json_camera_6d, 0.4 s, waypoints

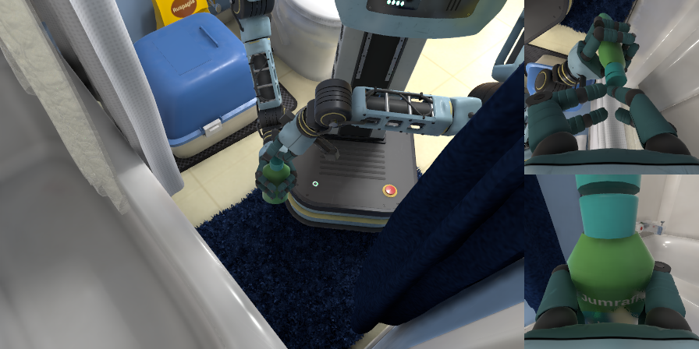R 34 42 975, 1 87 -50, -100 2 0, 2, tips 19 -10 126, 19 8 126, -19 9 126, -19 -11 126. L 36 -51 912, -42 34 84, -49 69 -53, 0, tips 1 0 132, 19 -13 105, -19 -12 106, -19 12 106. Camera 1007, 0 -50 -87
{"right": {"position": [0.034, 0.042, 0.975], "rotation": [-0.011, -0.499, -0.867, -1.000, 0.017, 0.003], "gripper": 0.002, "thumb": [0.019, -0.010, 0.126], "index": [0.019, 0.008, 0.126], "middle": [-0.019, 0.009, 0.126], "ring": [-0.019, -0.011, 0.126]}, "left": {"position": [0.036, -0.051, 0.912], "rotation": [0.763, 0.635, 0.119, -0.495, 0.692, -0.525], "gripper": 0.000, "thumb": [0.001, 0.000, 0.132], "index": [0.019, -0.013, 0.105], "middle": [-0.019, -0.012, 0.106], "ring": [-0.019, 0.012, 0.106]}}

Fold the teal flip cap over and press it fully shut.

{"right": {"position": [0.035, 0.039, 0.967], "rotation": [-0.010, -0.501, -0.865, -1.000, 0.012, 0.005], "gripper": 0.000, "thumb": [0.019, 0.000, 0.123], "index": [0.019, -0.011, 0.117], "middle": [-0.019, -0.009, 0.118], "ring": [-0.019, 0.010, 0.117]}, "left": {"position": [0.037, -0.045, 0.925], "rotation": [0.758, 0.642, 0.115, -0.501, 0.686, -0.528], "gripper": 0.000, "thumb": [0.001, 0.000, 0.132], "index": [0.019, -0.013, 0.106], "middle": [-0.019, -0.013, 0.106], "ring": [-0.019, 0.013, 0.106]}}
